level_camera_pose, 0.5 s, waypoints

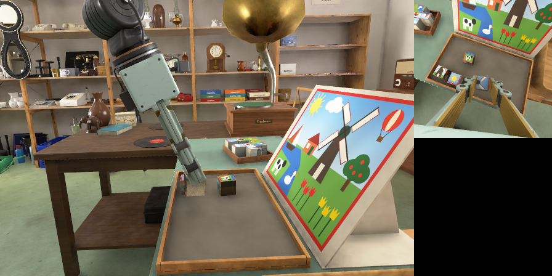R -38 200 547, 37 92 10, 25 1 -97, 39. Camera 307, -1 24 97, 100 3 0
R491550387537592510525501403039

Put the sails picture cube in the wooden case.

R506544436526594477470485406030
